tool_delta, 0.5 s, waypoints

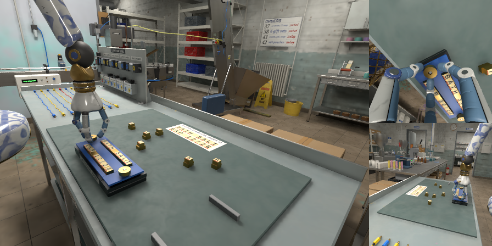R -294 281 594, 1 100 0, 96 -1 -29, 34, tips 0 -25 146, 22 12 147, -22 12 147. Base. Camera 346, 2 35 94, 100 -4 0

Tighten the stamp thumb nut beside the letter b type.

R500500500501500367499t500500500i500500500m501500500 B500500500
